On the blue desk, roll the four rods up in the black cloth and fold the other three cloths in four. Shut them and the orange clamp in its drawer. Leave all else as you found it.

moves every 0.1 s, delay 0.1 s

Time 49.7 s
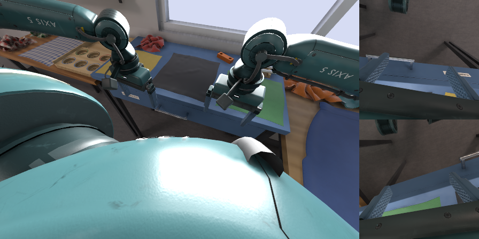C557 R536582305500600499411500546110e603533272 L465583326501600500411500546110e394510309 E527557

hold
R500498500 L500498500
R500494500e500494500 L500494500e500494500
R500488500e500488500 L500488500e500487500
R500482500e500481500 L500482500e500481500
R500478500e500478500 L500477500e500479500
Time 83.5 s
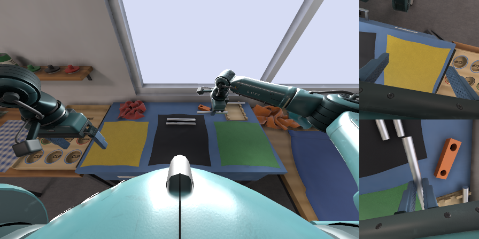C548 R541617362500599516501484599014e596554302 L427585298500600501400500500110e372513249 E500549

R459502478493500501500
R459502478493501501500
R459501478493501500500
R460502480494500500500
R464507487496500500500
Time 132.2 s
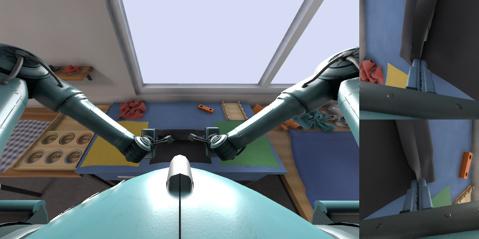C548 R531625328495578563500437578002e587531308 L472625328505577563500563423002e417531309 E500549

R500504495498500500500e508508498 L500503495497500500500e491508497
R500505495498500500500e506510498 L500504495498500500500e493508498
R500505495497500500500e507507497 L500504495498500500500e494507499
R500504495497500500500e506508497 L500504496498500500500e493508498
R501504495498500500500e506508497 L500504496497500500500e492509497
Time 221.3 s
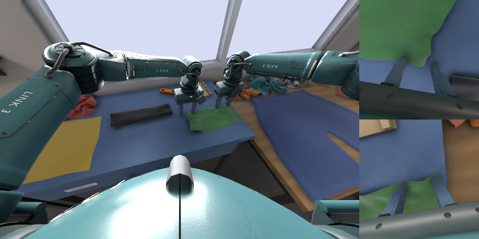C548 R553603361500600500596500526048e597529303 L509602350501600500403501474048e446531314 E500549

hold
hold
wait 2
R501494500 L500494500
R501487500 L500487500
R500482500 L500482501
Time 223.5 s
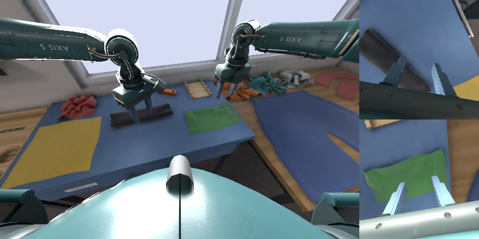C548 R547581353500600500597500526048e599517299 L469578324500600500443500418051e401512295 E500549

R498502498500500500506
R489514491
R480527482500500500510
R474535477
R475534478
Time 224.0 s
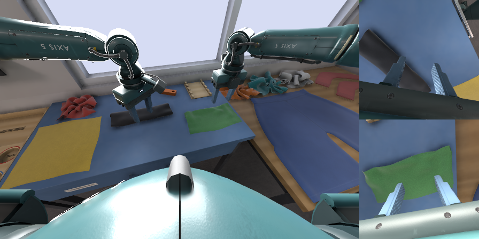C548 R543586349500600500597500526058e599519300 L469578324500600499443499418051e401512295 E500549

R484526486
R494518495
R500513500
R500513500
R500512500
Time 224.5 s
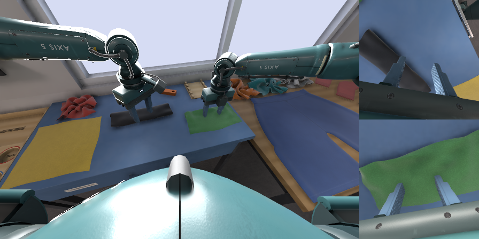C548 R536599343500600500597500526058e597523302 L469578324500600499443499418051e401512295 E500549

R500510501
hold
R500502500
hold
hold
R500501500
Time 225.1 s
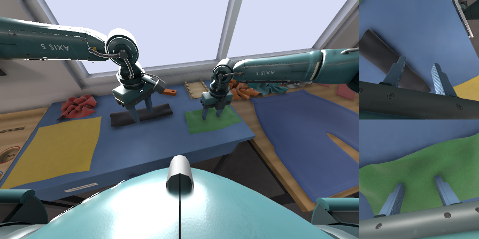C548 R536603343500600500597500526058e596526303 L469578324500600499443499418051e401512295 E500549

R500503500
R500504500
R500505500
R501506500500500500490
R501505500500500500490
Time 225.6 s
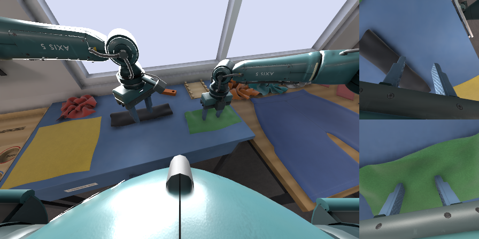C548 R536604343500600500597500526058e596526303 L469578324500600500443500418051e401512296 E500549

hold
R500505499499500500497
hold
hold
R501505499500500500490
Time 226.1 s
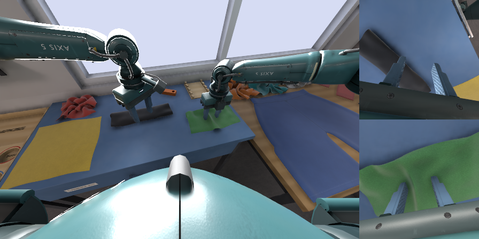C548 R536604343500600500597500526046e596526303 L469578324500600500443499418051e401512296 E500549

hold
R501505499500500500497
hold
hold
hold
R501505499499500500490
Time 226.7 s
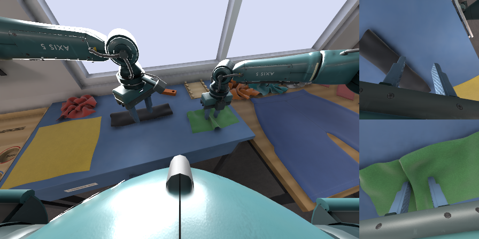C548 R536604343500600500597500526034e596526303 L469578324500600500443500418051e401512296 E500549

hold
R501506500499500500497
hold
R500505499
hold
R500505499500500500490
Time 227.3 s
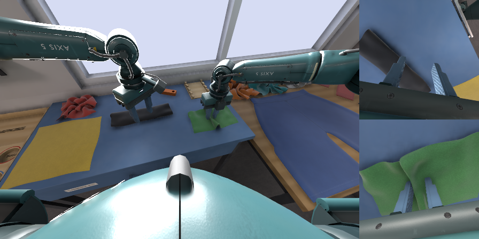C548 R536604343500600500597500526023e596526303 L469578324500600500443500418051e401512296 E500549

R501505499500500500490
R501505500500500500497
hold
hold
hold
R501505499499499500493
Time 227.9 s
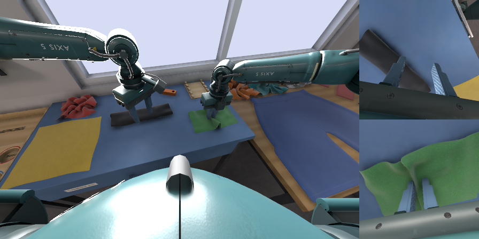C548 R536604343500600500597500525014e596526303 L469578324500600500443500418051e401512296 E500549

R501505499500499500493
R501506500500500500495
hold
R501506500
R501504500
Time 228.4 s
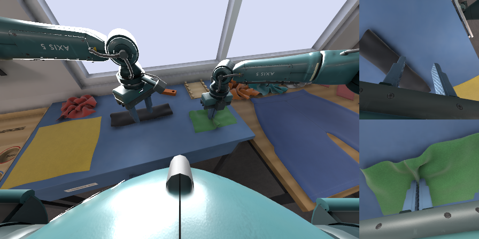C548 R536603343500600500597500526003e596526303 L469578324500600500443500418051e401512296 E500549

hold
hold
R501505500499500500490
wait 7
R501499500
R501494499
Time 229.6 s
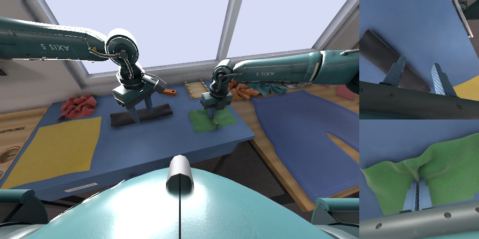C548 R536603343499600500597501526003e596526303 L469578324500600500443500418051e401512296 E500549

R501490500
R501487500
R502484499
R503480497
R504478497
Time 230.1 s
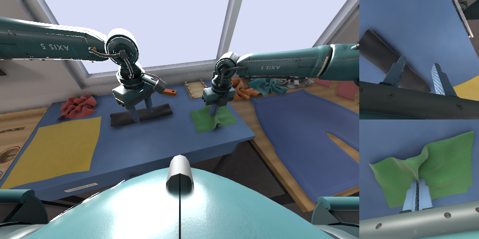C548 R537597342500600500597501526003e597524302 L469578324500600499443499418051e401512295 E500549

R504478496
R504478497
R505477497
R504477497
R505478497
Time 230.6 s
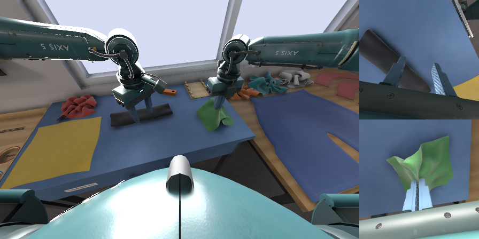C548 R539585341500600500597501526003e600519299 L469578324500600499443499418051e401512295 E500549

R508477496
R511477495
R513476495
R514477495e509489488
R514476496
